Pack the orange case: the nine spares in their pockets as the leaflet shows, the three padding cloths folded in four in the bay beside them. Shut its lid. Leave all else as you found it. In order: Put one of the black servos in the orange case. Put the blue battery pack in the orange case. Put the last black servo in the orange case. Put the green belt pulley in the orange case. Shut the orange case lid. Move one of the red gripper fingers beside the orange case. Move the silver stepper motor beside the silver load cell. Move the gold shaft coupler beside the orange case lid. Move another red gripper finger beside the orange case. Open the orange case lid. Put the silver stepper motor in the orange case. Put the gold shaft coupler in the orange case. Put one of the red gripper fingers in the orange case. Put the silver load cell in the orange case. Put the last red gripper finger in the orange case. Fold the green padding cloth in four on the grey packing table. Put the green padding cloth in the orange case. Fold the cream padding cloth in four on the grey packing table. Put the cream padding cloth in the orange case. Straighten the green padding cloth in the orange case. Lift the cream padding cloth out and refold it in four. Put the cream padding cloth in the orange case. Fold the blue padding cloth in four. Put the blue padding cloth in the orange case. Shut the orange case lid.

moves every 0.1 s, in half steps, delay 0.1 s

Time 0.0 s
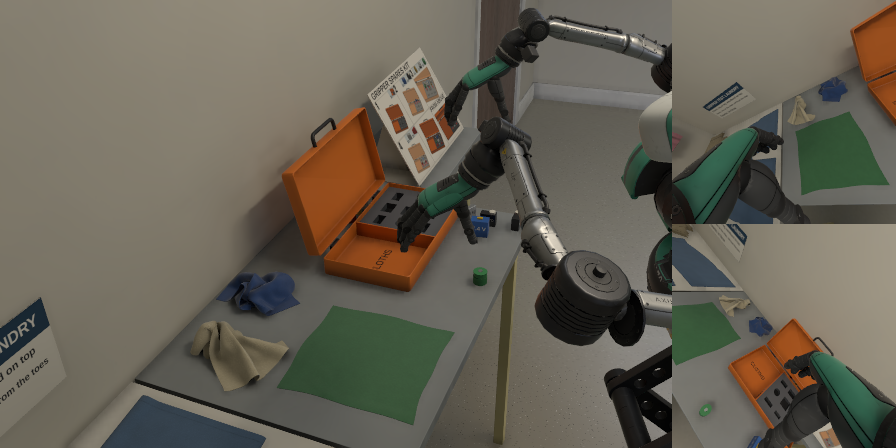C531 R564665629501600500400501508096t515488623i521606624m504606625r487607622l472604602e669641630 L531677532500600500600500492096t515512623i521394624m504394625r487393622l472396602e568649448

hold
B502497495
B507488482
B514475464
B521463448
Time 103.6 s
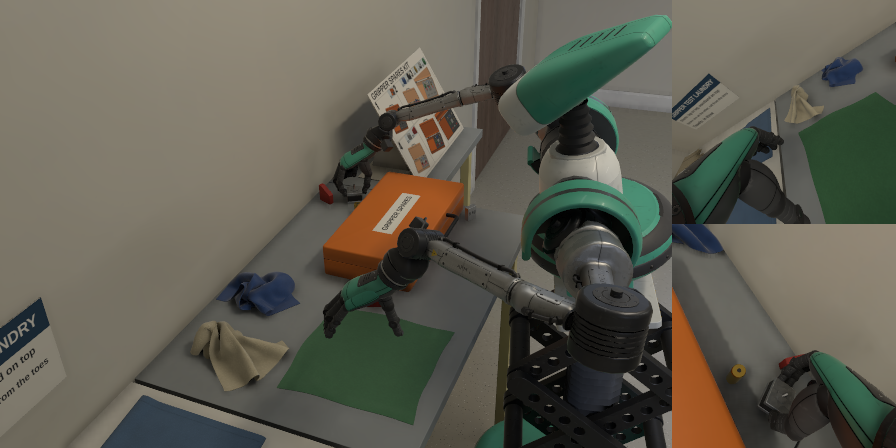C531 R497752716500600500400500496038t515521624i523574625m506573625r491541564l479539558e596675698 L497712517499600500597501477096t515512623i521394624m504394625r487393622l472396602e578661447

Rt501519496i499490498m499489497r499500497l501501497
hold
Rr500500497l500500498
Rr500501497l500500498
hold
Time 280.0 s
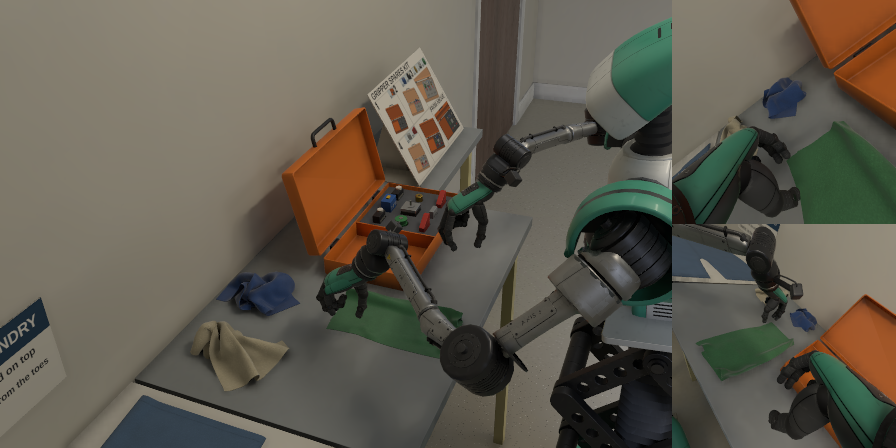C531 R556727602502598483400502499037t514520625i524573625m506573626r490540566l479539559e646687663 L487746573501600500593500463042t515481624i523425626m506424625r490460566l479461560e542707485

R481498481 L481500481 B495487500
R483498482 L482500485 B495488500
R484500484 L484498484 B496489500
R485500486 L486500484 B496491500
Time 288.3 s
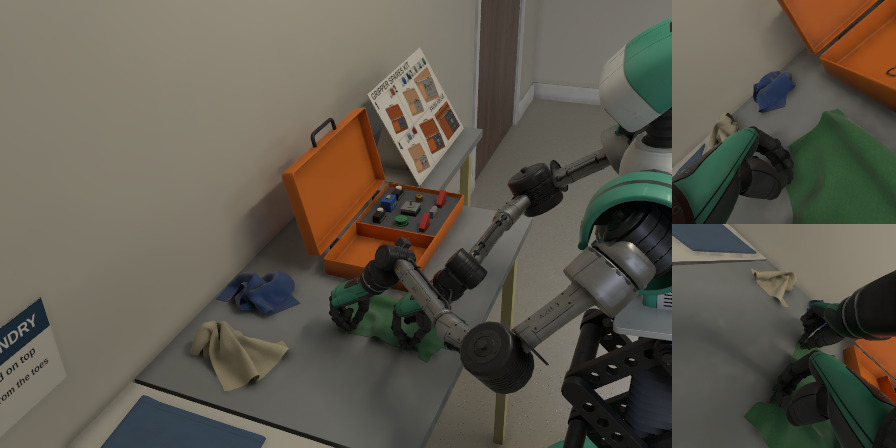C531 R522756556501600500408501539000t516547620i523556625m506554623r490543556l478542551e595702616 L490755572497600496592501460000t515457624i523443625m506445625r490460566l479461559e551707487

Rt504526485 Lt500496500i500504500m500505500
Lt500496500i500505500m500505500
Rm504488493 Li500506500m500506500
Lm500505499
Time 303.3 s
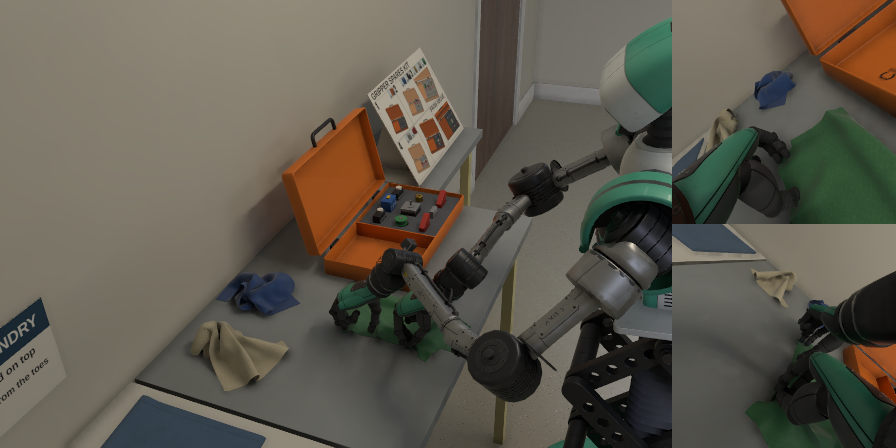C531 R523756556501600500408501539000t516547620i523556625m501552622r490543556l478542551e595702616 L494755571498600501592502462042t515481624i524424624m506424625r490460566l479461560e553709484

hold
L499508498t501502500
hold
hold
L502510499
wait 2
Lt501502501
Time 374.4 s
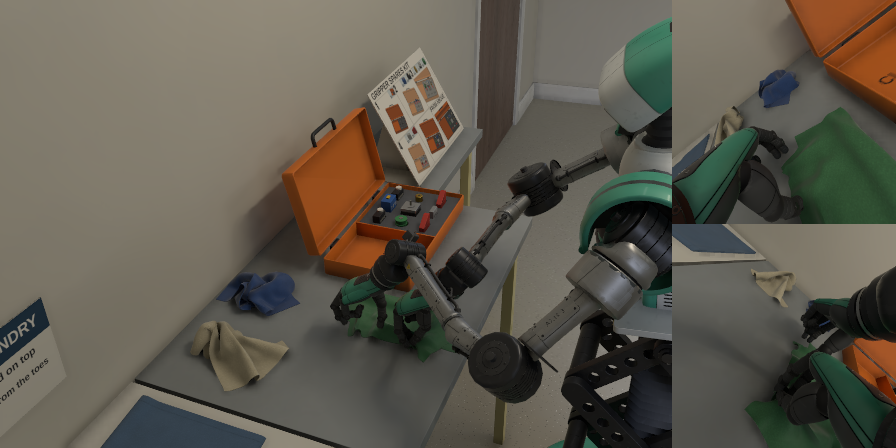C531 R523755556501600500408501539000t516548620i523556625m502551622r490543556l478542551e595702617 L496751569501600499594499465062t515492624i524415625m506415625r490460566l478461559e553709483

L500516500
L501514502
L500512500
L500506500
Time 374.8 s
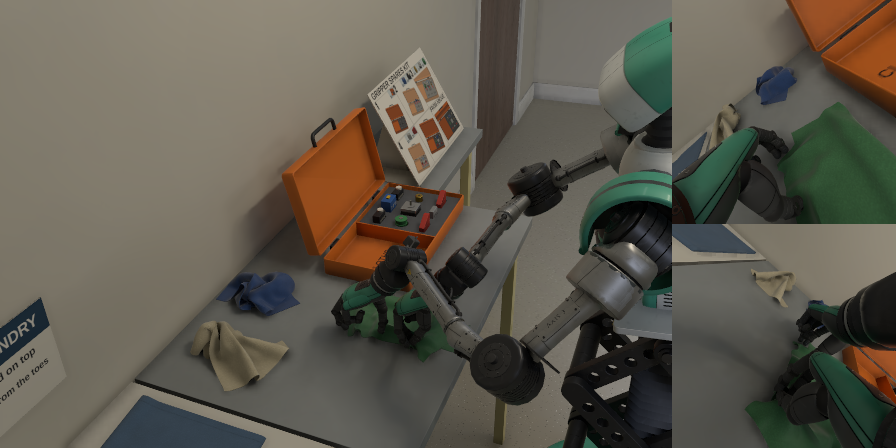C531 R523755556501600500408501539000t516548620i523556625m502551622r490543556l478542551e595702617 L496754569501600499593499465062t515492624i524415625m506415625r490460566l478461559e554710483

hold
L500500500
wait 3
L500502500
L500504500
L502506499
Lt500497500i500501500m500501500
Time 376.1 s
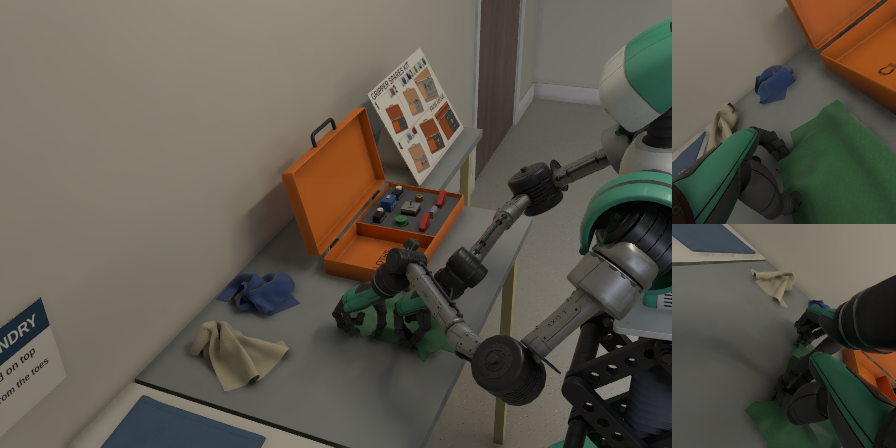C531 R523755556501600500408501539000t516548620i523556625m502551623r490543556l478542551e595702617 L496755569501600500594499465050t515483624i523419625m506419625r490460564l479461558e555711483

Lt500492499i500507499m500506499r500500497l501499497
L502504499t500496500i500506500m500505500
Lt500499500r500500497
Lt500498500i500503500m500503500r500500497l500500498
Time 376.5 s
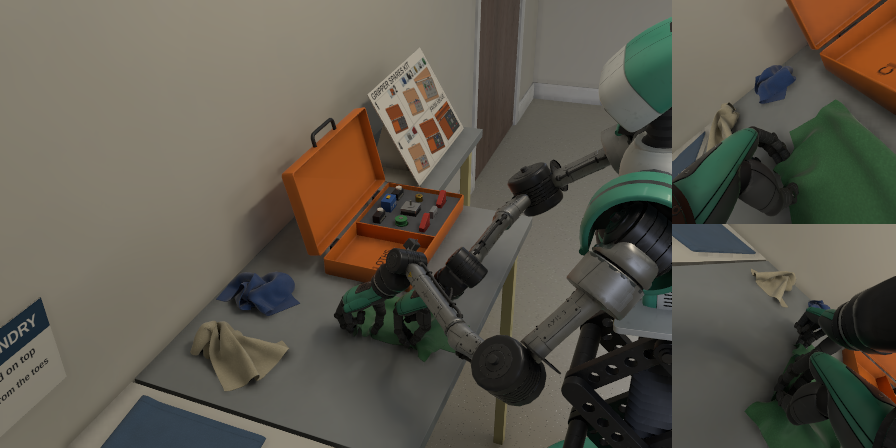C531 R523755556501600500408501539000t516548620i523556625m502551623r490543556l478542551e595702617 L496755569501600500594499465035t516476623i523426625m506426624r490460561l479460555e555711483

Lt500499500i500503500m500502500
Lt500495500i500505500m500503500r500499498l500499499
L502506499t500491499i500505500m500504500l500499499
Lt500489498i500506499m500505499
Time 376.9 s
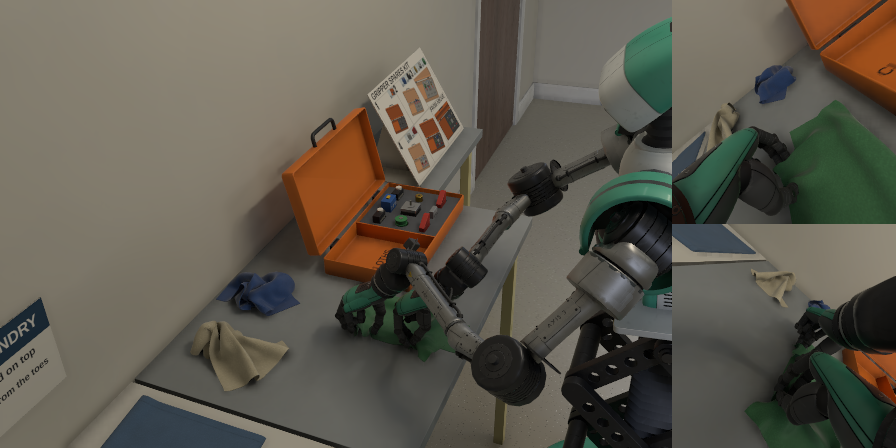C531 R523755556501600500408501539000t516548620i523556625m502551623r490543556l478542551e595702617 L496755569501600500594499465031t516475624i523429625m506429624r490460558l479460553e555711483

L501504497t501488498i500506499m500505499r499499499l500499499
Lt501490498i500506499m500505499r499499498
L499504498t501491498l500499499
Lt500492498i500504500m500504500r500499499
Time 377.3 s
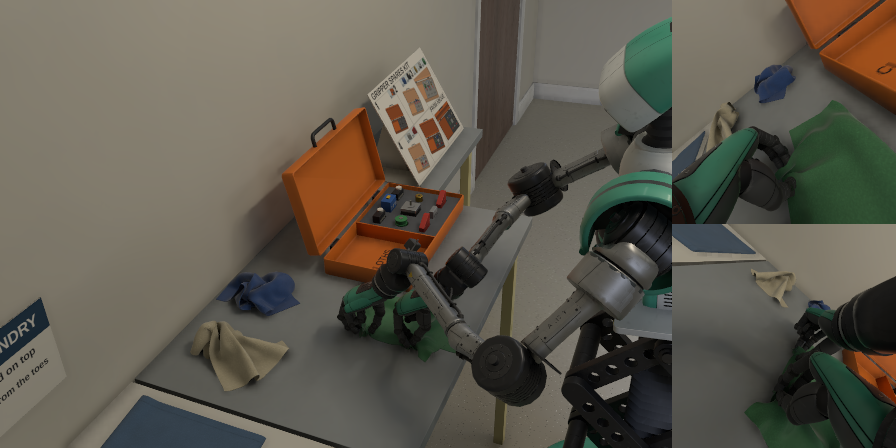C531 R523755556501600500408501539000t516548620i523556625m501552623r490543556l478542551e595702617 L497755569501600499593499465017t516467623i523436624m506435623r490458557l478458552e555711483

Lt500492498m500503500r500498499
Li499503500m500503500
Lt501493499i499503500m500503500
L500504500t501493498i500503499
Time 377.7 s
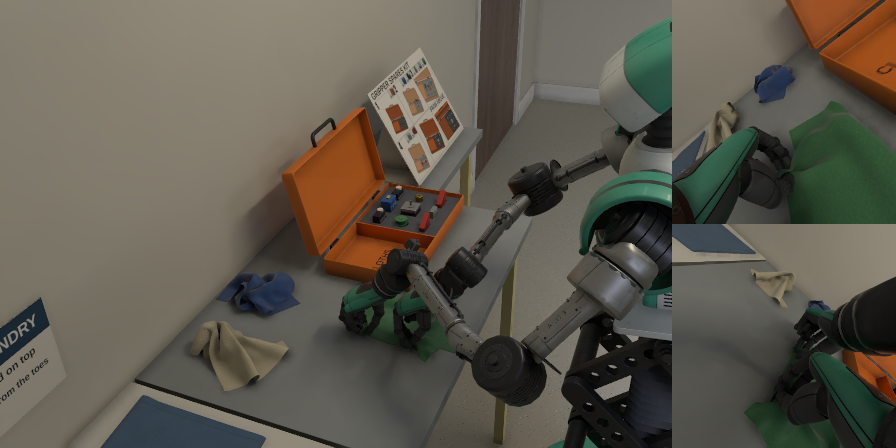C531 R523755556501600500408501539000t516548620i523556625m501552623r490543556l478542551e595702617 L497755569501600499593499464009t515463622i523439624m506439623r490457556l478458551e555711483

Li500503499m500503499
Lt501493498i500503499m500503499
Rm504488493 L499504498i500502500
hold
Li500502500
Lt501493498m500502500
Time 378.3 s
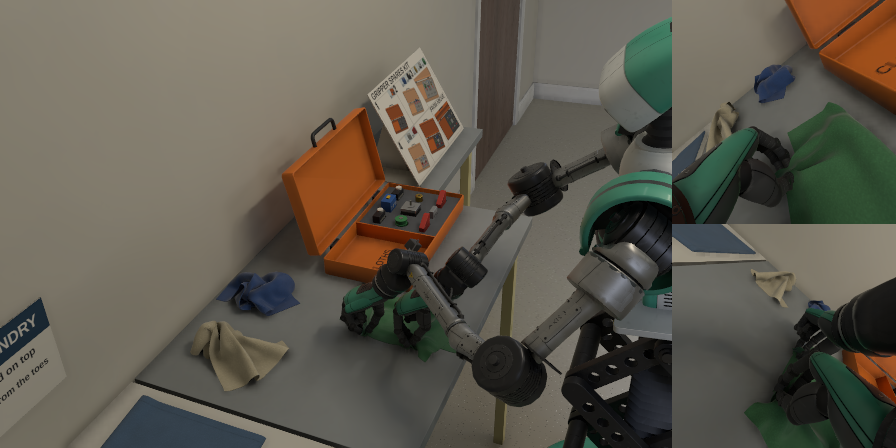C531 R523755556501600500408501539000t516548620i523556625m501552623r490543556l478542551e595702617 L497755569501600499593499464004t516461622i523443624m506442623r490457556l478458551e555711482

hold
Li500502500
Lt501492498i500503499m500503499
hold
Li499503499
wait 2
R500498500 L500504500t501491497m500503499
R501496502 L503502501i500503499
R501492504 L503496503
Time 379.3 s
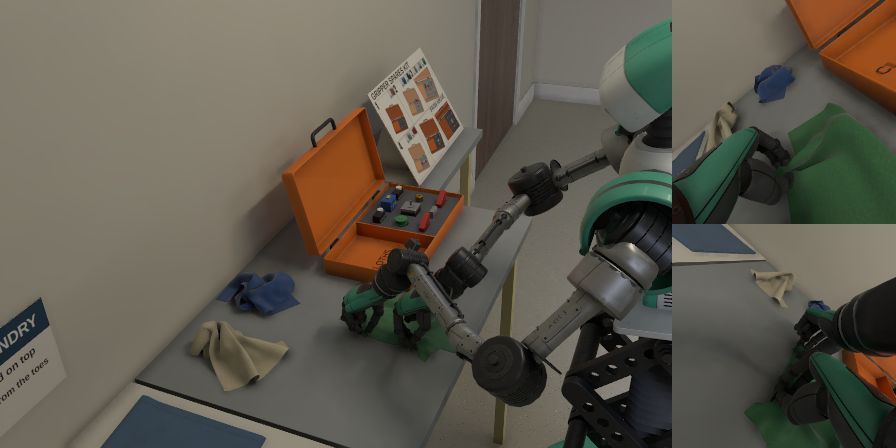C531 R523755556501600500408501539000t516548620i523556625m501552623r490543556l478542551e595702617 L497755569501600499593499465002t516460623i523443624m506443623r490457556l478458551e555711482

R503488508 L504490505
R503484509 L506484506i499503499
R502482512i497482492 L508482510
R505478513 L508478512
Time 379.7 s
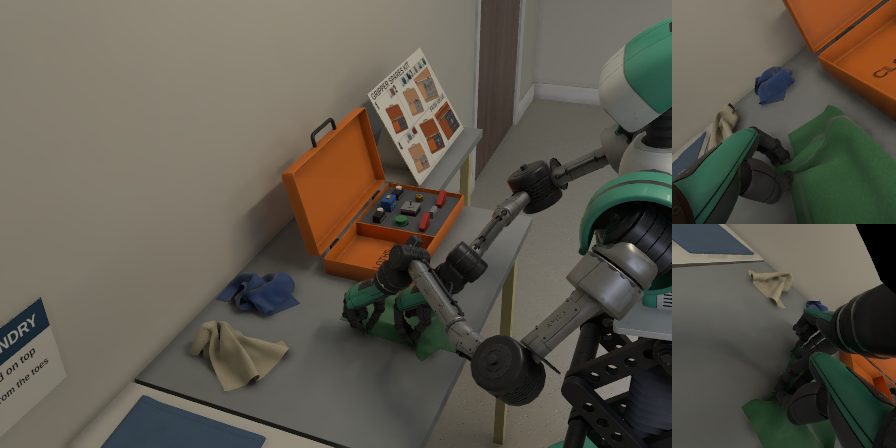C531 R523753558501600500408501539000t516548620i523556625m502551623r490543556l478542551e595702618 L498753570501600499594499465000t516458622i523444624m506443623r490457556l478458551e555711483

R506476519 L508474516i500504499
R509472520 L508470518
R509470520 L511470520
R510470522 L511470520m499504499
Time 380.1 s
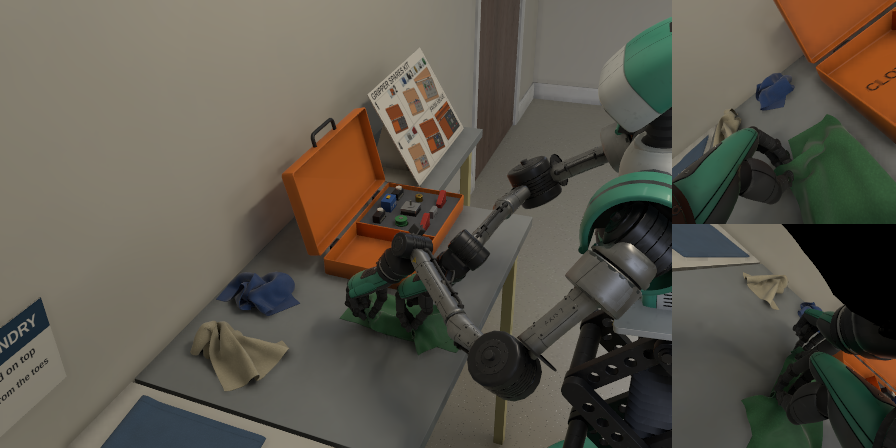C531 R524748561501600500408501539000t517548620i523556625m502551622r490543556l478542551e595701622 L500748573501600499594499465000t516458622i523444624m506443623r490457556l478458551e553710485

R512470521 L509470520
R512470521 L509470520
R510470522 L509470520
R510476524e504488524 L510474522
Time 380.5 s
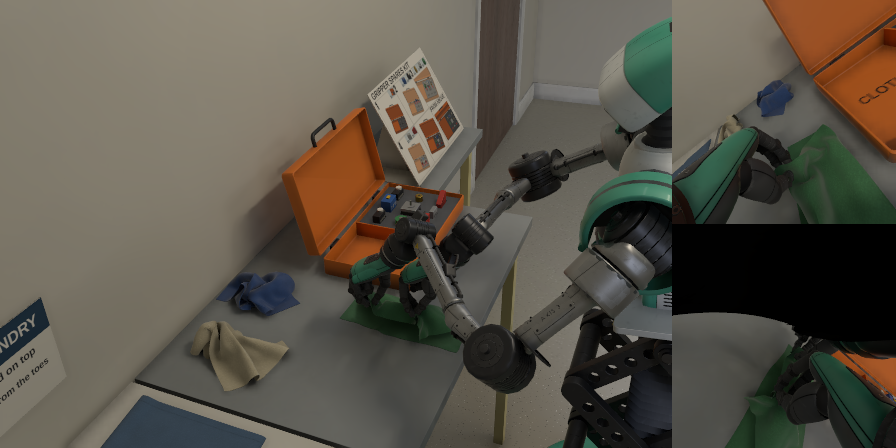C531 R527742565501600500408501539000t517548620i523556625m502551622r490543556l478542551e597700627 L502742577501600499594499465000t516458622i523444624m506444624r490457556l478458551e552710489

R512480523e505488526 L512480523
R513486527 L513486525
R513490527 L513490527
R512494530 L512494528
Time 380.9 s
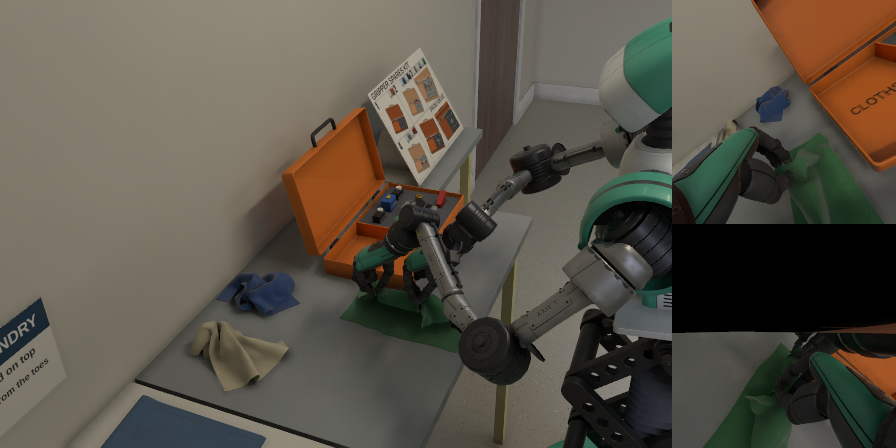C531 R529738571501600500408501539000t517548620i523556625m502550622r490543556l478542551e598698632 L504738582501600500594499465000t516458622i523444624m506444624r490457556l478458551e551709493

R512496528 L514496529
R510500522 L510498524
R507504514 L507504514
R503510501 L500510500
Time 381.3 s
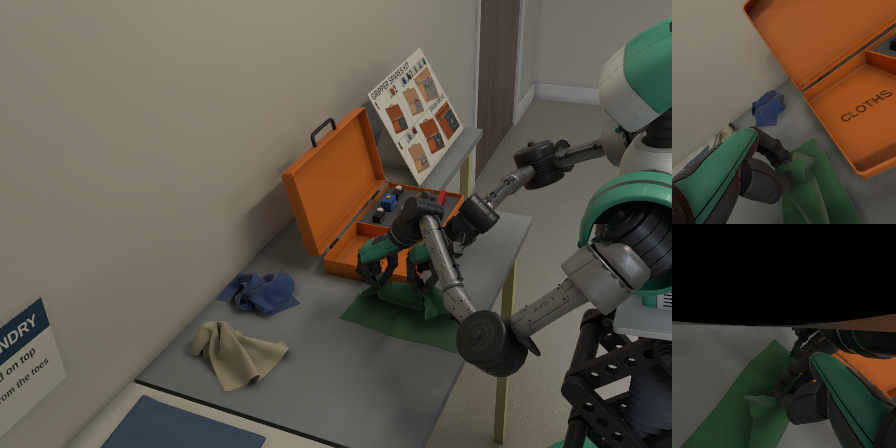C531 R531738576501600500408501539000t517548620i523556625m502550622r490543556l478542551e601698637 L506738587501600499594499465000t516458622i523444624m506444624r490457556l478458551e551709498

R497516492 L497516492
R495520485 L495518487
R493520486 L495520485
R493518486 L494520483
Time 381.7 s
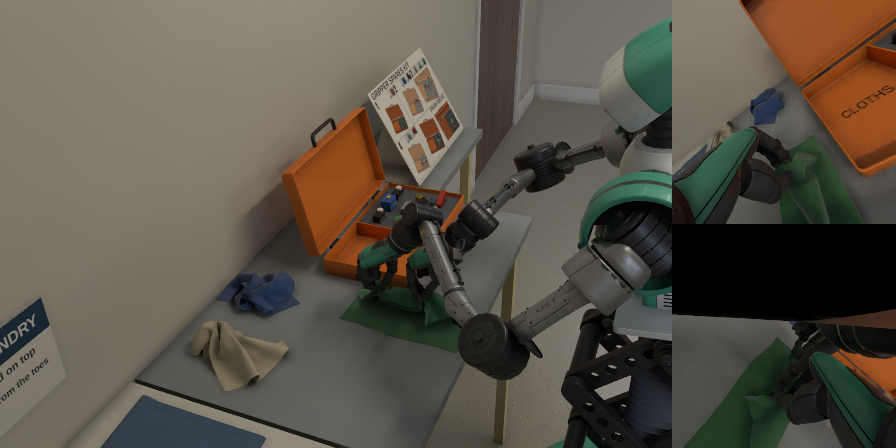C531 R531741574502600500408501539000t517548620i523556625m502550622r490543556l478542551e601699636 L506741586501600499594499465000t516458622i523444624m506444624r490457556l478458551e551710497

R493518486 L492520484
R493520486 L493518486e501498483
R494520483 L493520486
R494520483 L493520486
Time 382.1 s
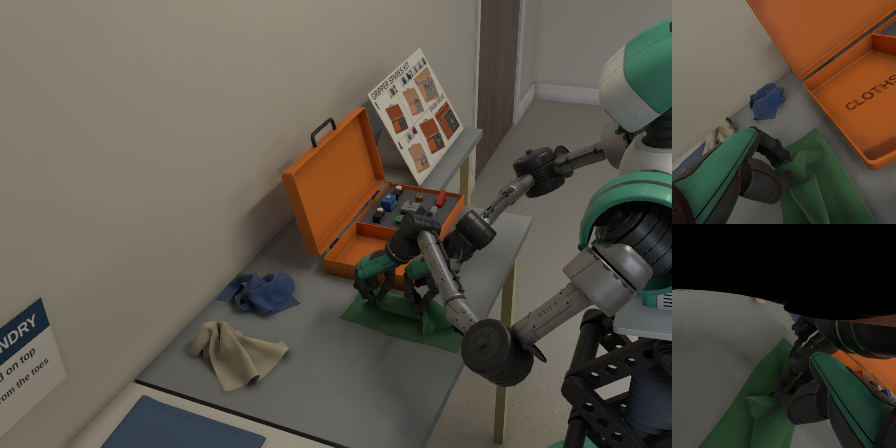C531 R529745571501600500408501539000t517548620i523556625m502550622r490543556l478542551e600700633 L504745583501600499593499465000t516458622i523444624m506444624r490457556l478458551e552711494

R495518485 L494520483
R493518486 L494518483
R493518486 L493518486
R493518486 L494518487
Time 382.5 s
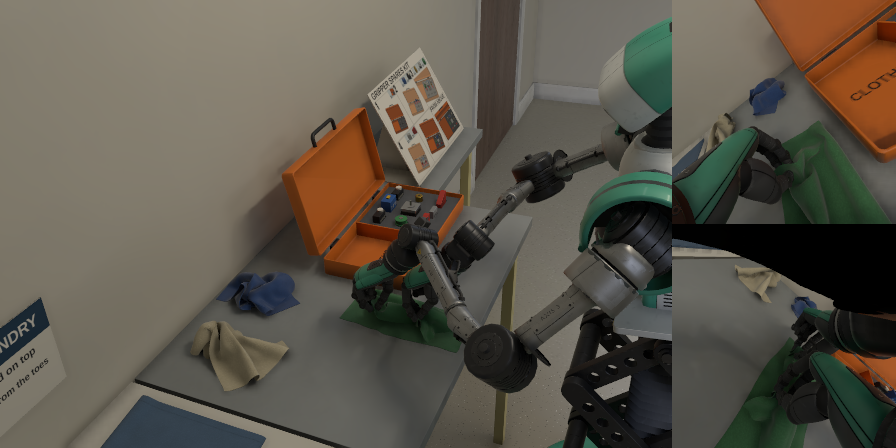C531 R528749568501600500408501539000t517549620i523556625m502550622r490543556l478542551e599702630 L503749580501600499594499465000t516458622i523444624m506444624r490457556l478458551e553711491

R493518486 L494518487
R494514489 L496514489
R497510492e496496495 L497508492
L499504496
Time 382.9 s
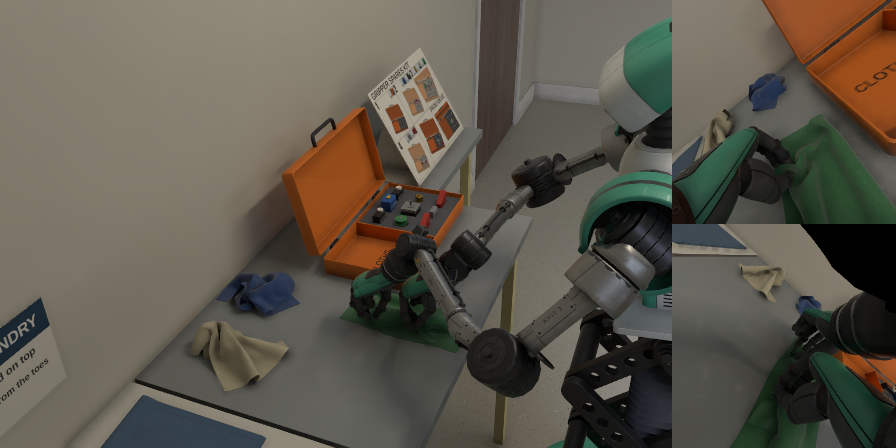C531 R526752566502600500408501539000t517549620i523556625m502550622r490543556l478542551e599703626 L502753577501600499593499465000t516458622i523444624m506444624r490457556l478458551e554712489

hold
hold
R500500500
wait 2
R503500501 L501498502 B500501500
R504500505 L502498506 B500502500
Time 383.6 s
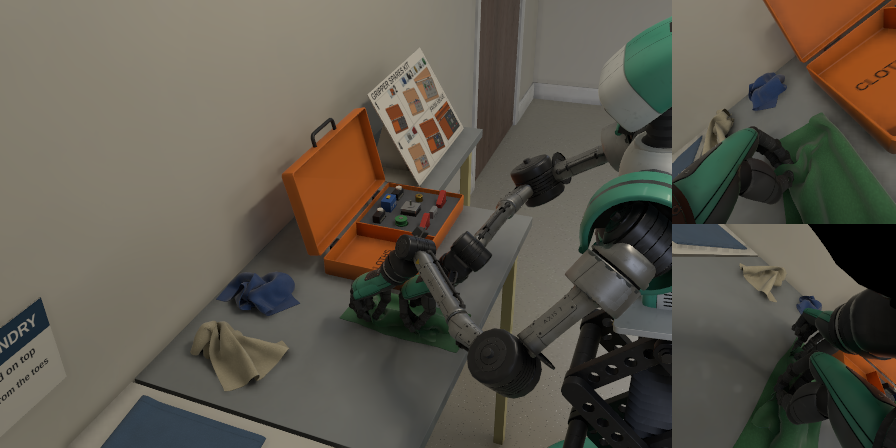C531 R526753565501600500408501539000t517549620i523556625m502550622r490543556l478542551e598702626 L502753577501600499594499465000t516458622i523444624m506444624r490457556l478458551e554712488

R504500507 L504498507 B500504500
R503498509 L505500509 B500506500
R504498511 L506500511 B500507500
R507500514 L506500513 B500508500
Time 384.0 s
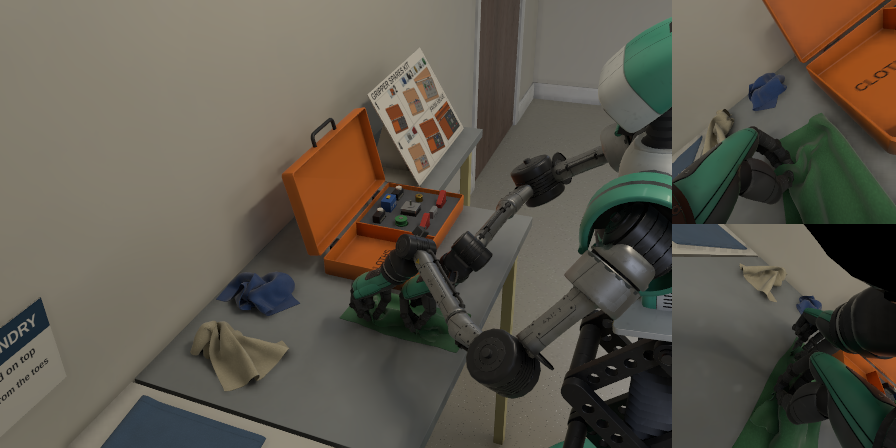C531 R527753565501600500408501539000t517549620i523556625m502550622r490543556l478542551e598702626 L502753577501600499593499465000t516458622i523444624m506444624r490457556l478458551e553712488

R510500516 L508498516 B500509500
R511500520 L509498520 B500511500
R509500520 L509498520 B500511500
R510500522 L512500523 B500513500
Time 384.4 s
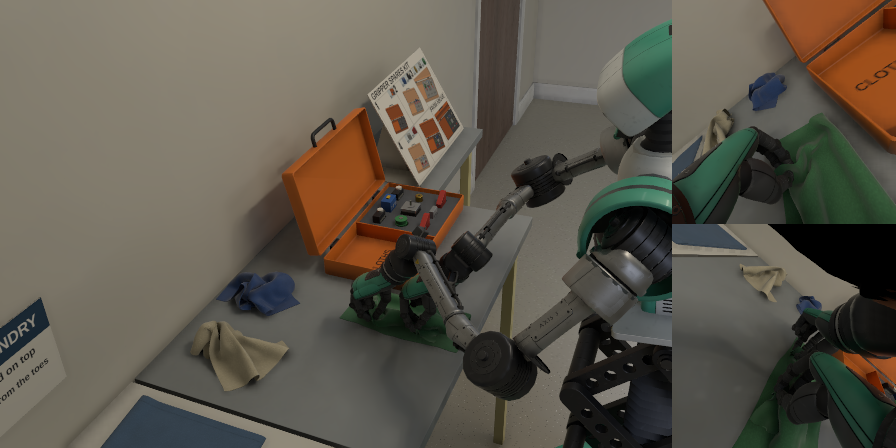C531 R527753565501600500408501539000t517549620i523556625m502550622r490543556l478542551e599703626 L502753577501600499594499465000t516458622i523444624m506444624r490457556l478458551e552713488

R510500524 L513500525 B500514500
R513500527 L513500525 B500515500
R512500528 L513498525 B501515500
R514498529 L514500529 B501516500
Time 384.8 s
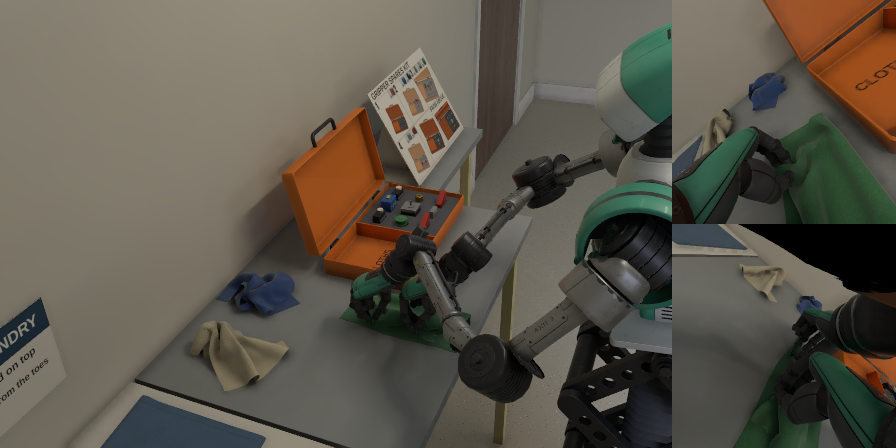C531 R527753565501600500408501539000t517549620i523556625m502550622r490543556l478542551e599703626 L502753577501600499593499465000t516458622i523444624m506444624r490457556l478458551e550713487

R512500530 L515500531 B500517500
R515500531e516492528 L514500529 B500517500
R517498530 L515498531 B500518500
R515498533 L515498533 B500518500
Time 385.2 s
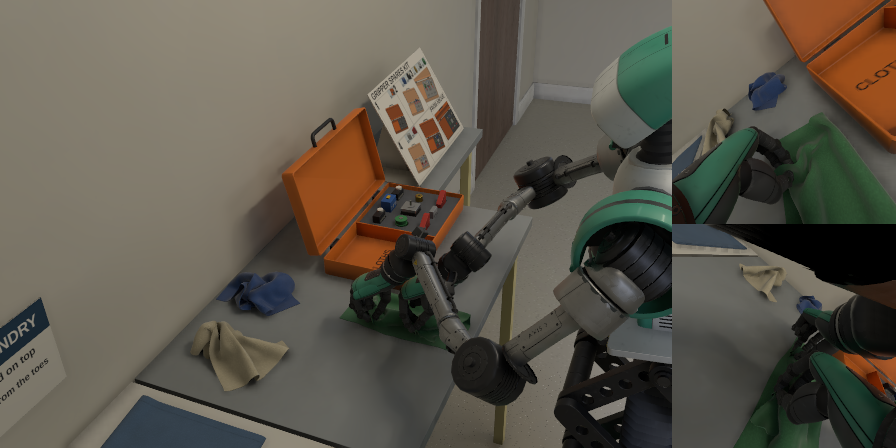C531 R526753565501600500408501539000t517549620i523556625m502550622r490543556l478542551e600703625 L502753577501600499594499465000t516458622i523444624m506444624r490457556l478458551e547714486

R514500533 L515500533 B500518499
R515500531 L515498533e498496526 B500518499
R515500533 L515500533 B500518500
R515500531 L515500531 B500518500
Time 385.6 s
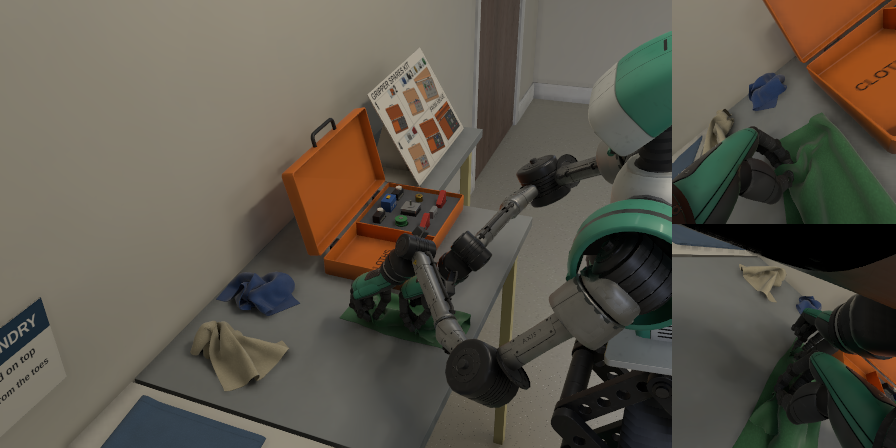C531 R526753565501600500408501539000t517549620i523556625m502550622r490543556l478542551e601702624 L502753577501600499593499464000t516458622i523444624m506444624r490457556l478458551e544714486

R515500531 L516498528 B501518500
R515500531 L515498531 B500518500
R514500529 L515500531 B500517500
R514500529 L514500529 B500516500
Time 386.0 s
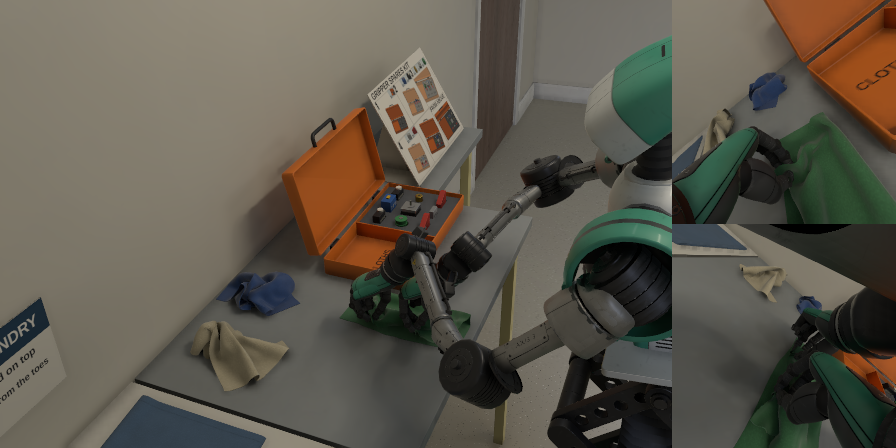C531 R526753565501600500408501539000t517549620i523556625m502550622r490543556l478542551e603701622 L501753577501600499593499464000t516458622i523444624m506444624r490457556l478458551e542714485

R514500529e520488521 L515498526 B501515500
R512500528e518488521 L511498526 B500515500
R510498524 L511498526 B500514500
R512500521 L510500522 B500513500
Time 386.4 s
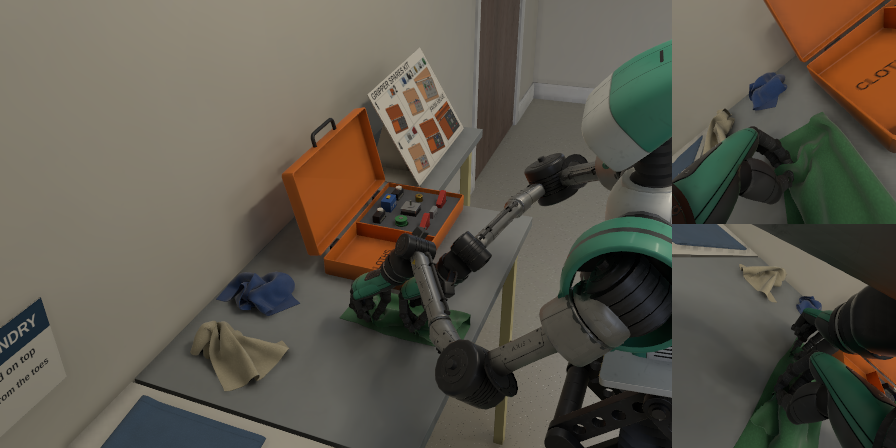C531 R526753565501600500408501539000t517549620i523556625m502550622r490543556l478542551e604699621 L501753577501600499593499464000t516458622i523444624m506444624r490457556l478458551e540713484

R511498520 L511498520 B500511500
R509500520 L511500520 B500511500
R508500516 L510500516 B500509500
R506500513 L506498513 B500508500
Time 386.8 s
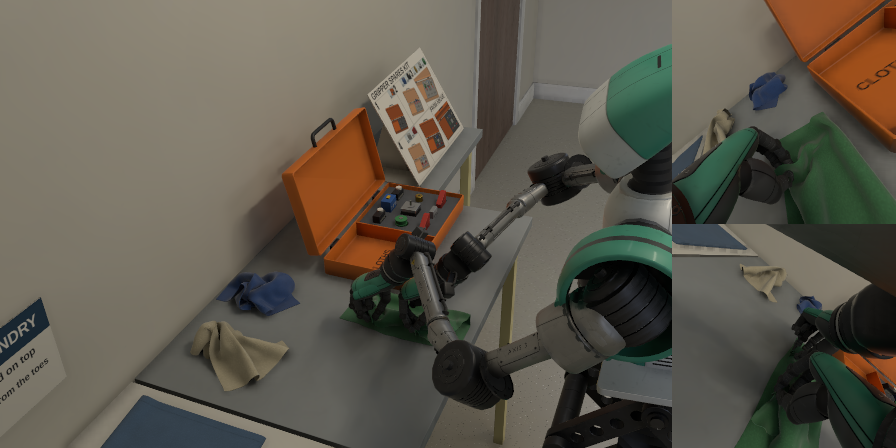C531 R526753565501600500408501539000t517549620i523556625m502550622r490543556l478542551e606698619 L502753577501600499593499464000t516458622i523444624m506444624r490457556l478458551e539713484

R506500511 L504500511 B500507500
R506498511 L506498511 B500506500
R504500507 L504500507 B500504500
hold
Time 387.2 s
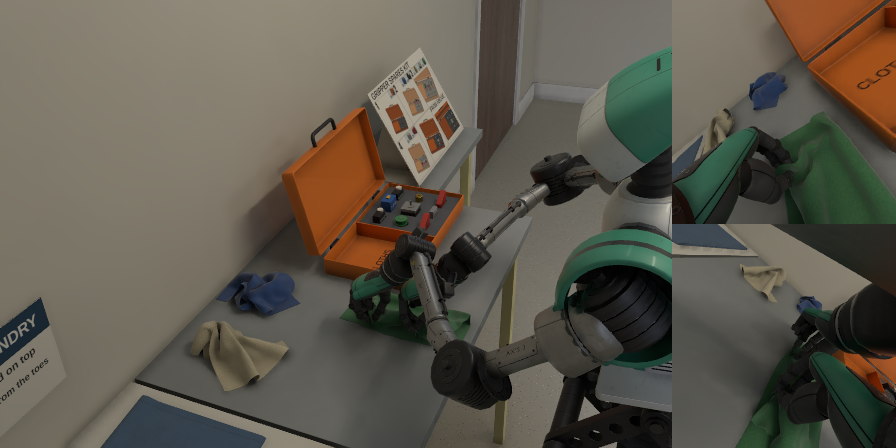C531 R526753565502600500408502539000t517549620i523556625m502550622r490543556l478542551e607698618 L501753576501600499593499464000t516458622i523444624m506444624r490457556l478458551e539712484

hold
L501498502
hold
R500498500
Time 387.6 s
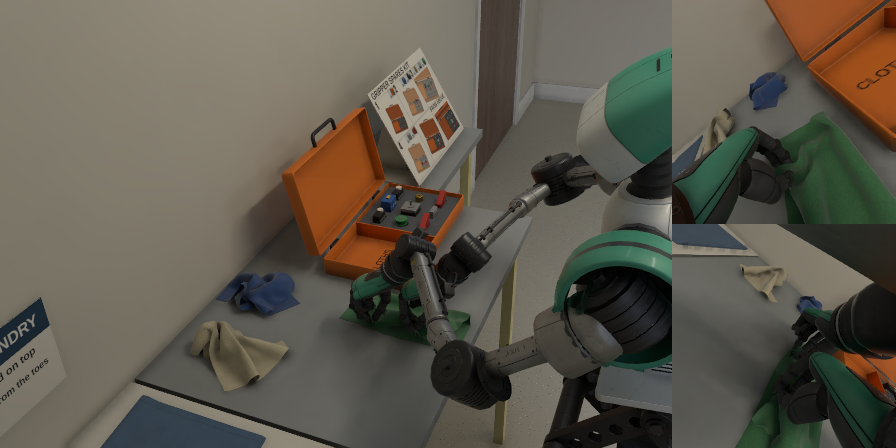C531 R526753565502600500408502539000t517549620i523556625m502550622r490543556l478542551e607697618 L502753576501600499593499464000t516458622i523444624m506444624r490457556l478458551e539712484

hold
hold
L500500500
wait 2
R501494504 L503494503
R504488507 L504486507
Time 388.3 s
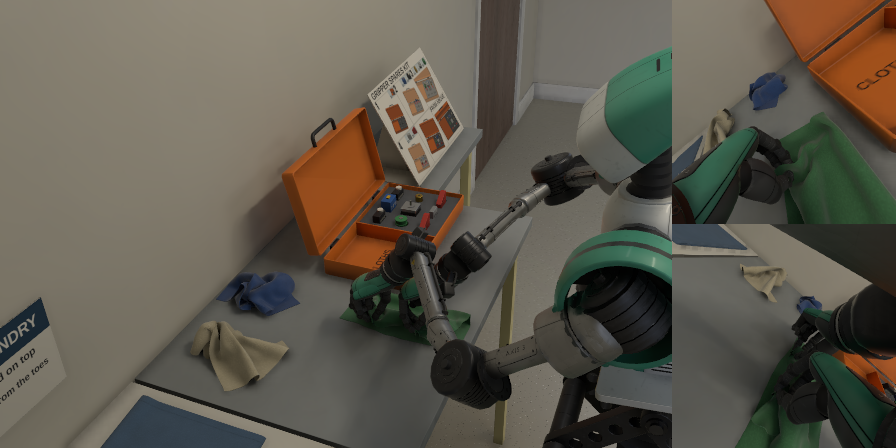C531 R526753565502600500408502539000t517549620i523556625m502550622r490543556l478542551e607697618 L501753577501600499593499464000t516458622i523444624m506444624r490457556l478458551e539712484

R507476514 L507474514
R510468518 L509468520
R512464521 L512462523
R512462523 L512460523
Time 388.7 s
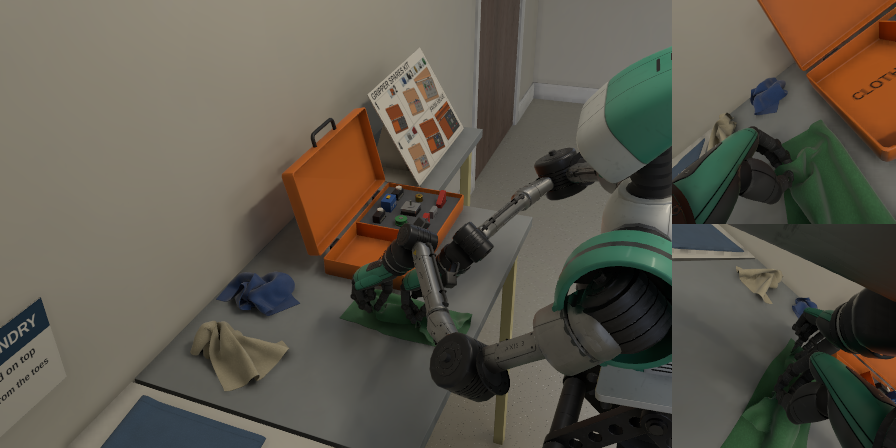C531 R528748568501600500408502539000t517549620i523556625m502550622r490543556l478542551e609695620 L503748580501600499593499464000t516458622i523444624m506444624r490457556l478458551e539711486

R511460526 L512458523
R510460524 L512460523e489472525
R512458523 L512456523e482462521
R512456521 L510454524e479456520
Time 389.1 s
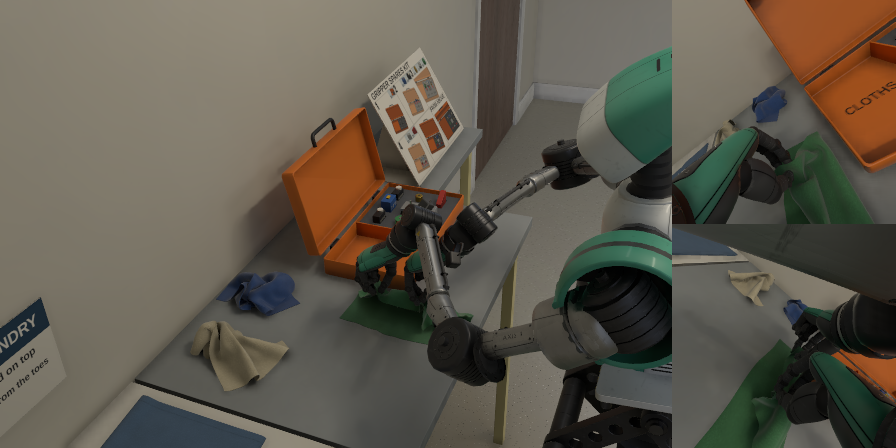C531 R530740573501600499408501539000t517549620i523556625m502550622r490543556l478542551e613692623 L505740585501600499593499465000t516458622i523444624m506444624r490457556l478458551e538707491

R510450522 L510450522e480454522
R511448520 L509446520e481454519
R511442520 L511444520e481452519
R511442520 L510442518e484448520
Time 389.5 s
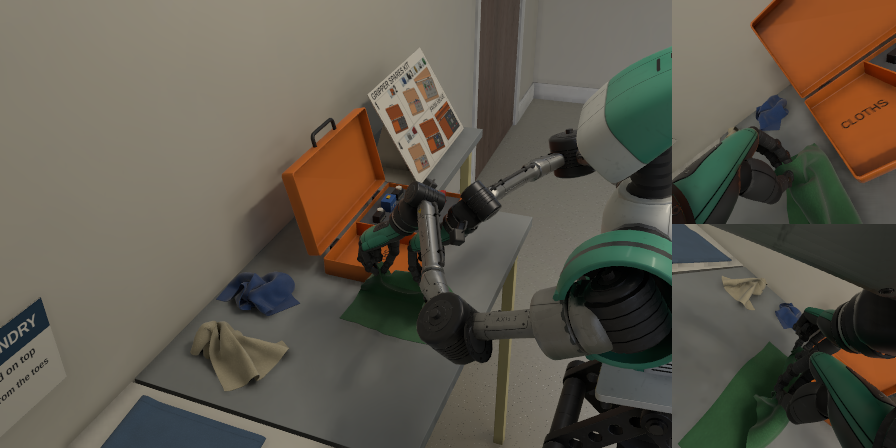C531 R532730577501600499408501539000t517549620i523556625m502550622r490543556l478542551e616687626 L507729589501600500593499465000t516458622i523444624m506444624r490457556l478458551e534698496

R508442518 L510442518e486446520
R508442516 L508440516e489446518
R507442514 L507442514e489446517
R506440511 L506440511e487442513
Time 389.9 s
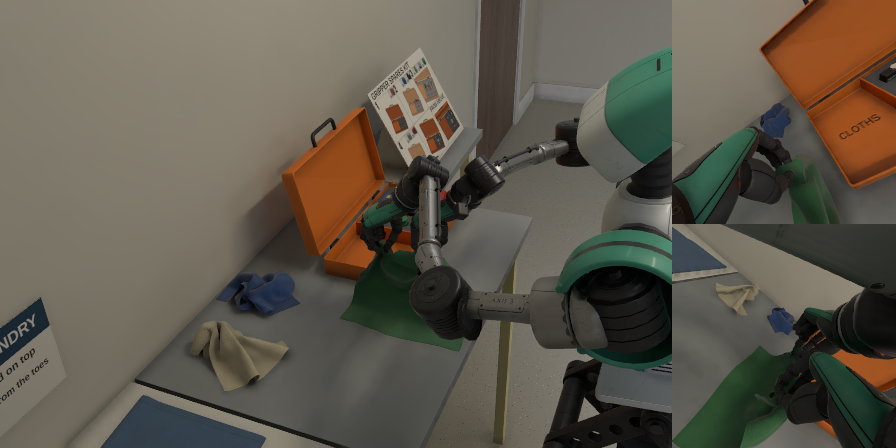C531 R534718581501600499408501539000t517549620i523556625m502550622r490543556l478542551e619681628 L509718593501600500594499465000t516458622i523444624m506444624r490457556l478458551e531688499

R504440507 L504440507e489446510
R504438505 L501438504e490444508
R503440503 L501440504e494444506
R503438503 L501438504e496442508
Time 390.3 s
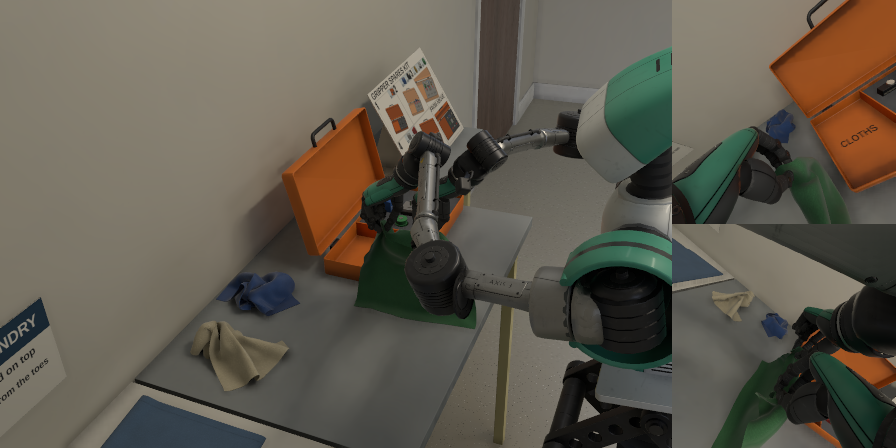C531 R535706582501600499408501539000t517549620i523556625m502550622r490543556l478542551e619677629 L510706594501600500594499465000t516458622i523444624m506444624r490457556l478458551e529676501

R503438503 L504438505e499444509
R503440503 L503440503498500501500e501442508
R501446502 L503446501e501446504
R499454498 L499454498e501452496
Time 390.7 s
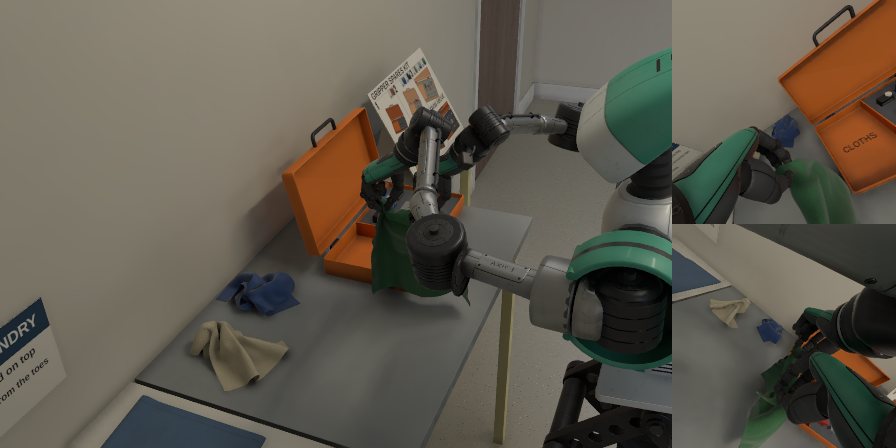C531 R535694583501600499408502539000t517549620i523556625m502550622r490543556l478542551e617673630 L510694595501600499594499465000t516458622i523444624m506444624r490457556l478458551e529665503

R497474491 L495474491e495470491
R492494484 L492492482e488482479
R488512479 L490510476e483490474
R487516475 L487516475e482488466
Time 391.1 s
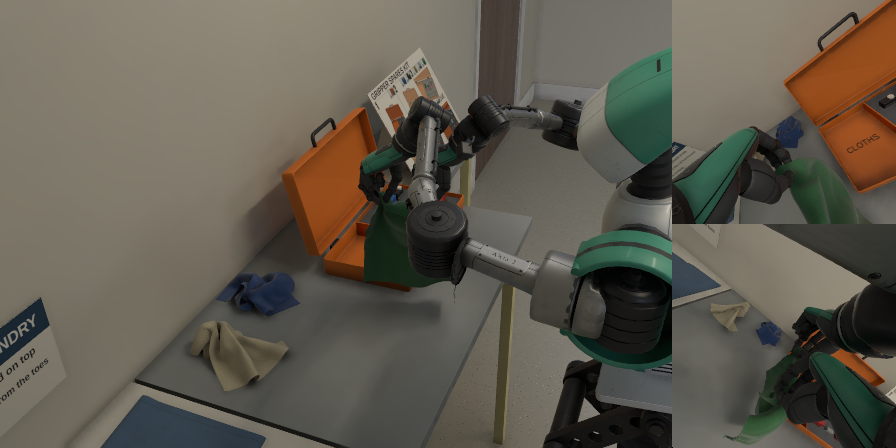C531 R534690581502600499408502539000t517549620i523556625m502550622r490543556l478542551e613671629 L509689593501600499594499465000t516458622i523444624m506444624r490457556l478458551e528658501

R488522472 L488524472e481500469
R488520472 L488518472e483504468
R488524472 L488524470
R488522470 L486522471
